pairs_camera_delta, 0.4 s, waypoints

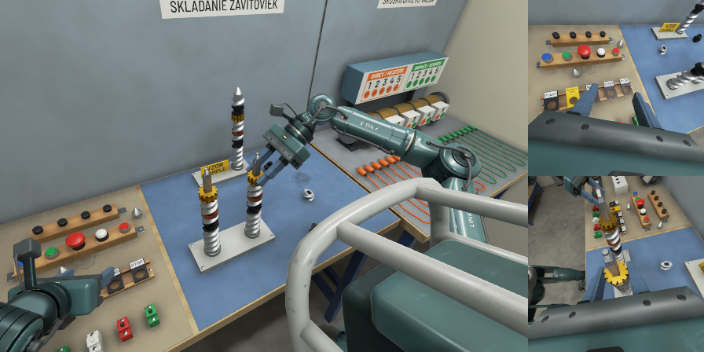R -17 -3 660, -70 71 8, -51 -58 63, 38. L -329 186 530, -13 1 99, 99 -3 13, 62. Base. Camera 651, 7 -76 -64

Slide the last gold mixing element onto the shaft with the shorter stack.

R: position x=+0 y=+1 z=+1 rotation rx=-0.2 ry=+0.3 rz=-0.4 grip=+24 | L: position x=+0 y=+0 z=+0 | base forward=+0 left=+0 turn_left=+0.0
